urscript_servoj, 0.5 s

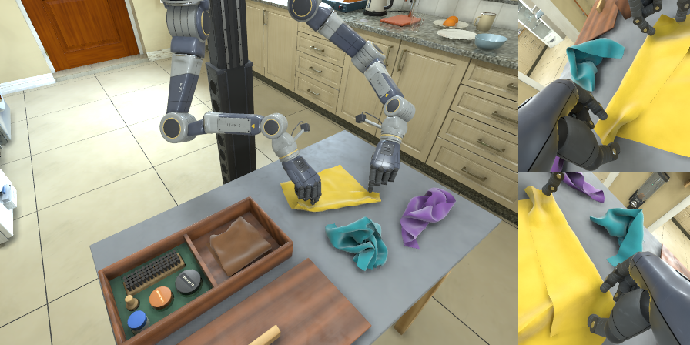R joints 46 29 -86 93 6 -61 37, 502 -84 32, 5 1 -100, 98 17 5, 21, tips 15 22 124, 15 72 125, 7 44 74, -10 40 66, -21 39 60. L joints 41 54 -86 64 -90 43 129, 575 115 38, 8 -12 -99, -53 84 -14, 21, tips 15 -22 124, 15 -72 125, 7 -44 74, -10 -40 66, -21 -39 60. Torso joints 635. Base. Camera 954 -519 654, -65 39 -65, 53 85 -3
servoj([0.8019, 0.4975, -1.4968, 1.6286, 0.0974, -1.0713, 0.6458]) # right
rq_move(200) # right
set_thumb([0.015, 0.022, 0.124]) # right
set_index([0.015, 0.072, 0.125]) # right
set_middle([0.007, 0.044, 0.074]) # right
set_ring([-0.010, 0.040, 0.066]) # right
set_little([-0.021, 0.039, 0.060]) # right
servoj([0.7179, 0.9482, -1.5040, 1.1166, -1.5687, 0.7496, 2.2571]) # left
rq_move(200) # left
set_thumb([0.015, -0.022, 0.124]) # left
set_index([0.015, -0.072, 0.125]) # left
set_middle([0.007, -0.044, 0.074]) # left
set_ring([-0.010, -0.040, 0.066]) # left
set_little([-0.021, -0.039, 0.060]) # left
set_torso([0.635])
set_base([0.000, 0.000, 0.0000])

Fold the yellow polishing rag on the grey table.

servoj([0.7989, 0.5310, -1.4795, 1.7479, 0.1255, -1.1984, 0.6585]) # right
rq_move(199) # right
set_little([-0.021, 0.039, 0.059]) # right
servoj([0.7530, 1.0143, -1.5100, 1.2177, -1.5897, 0.7892, 2.3659]) # left
rq_move(201) # left
set_middle([0.007, -0.043, 0.074]) # left
set_little([-0.021, -0.039, 0.059]) # left
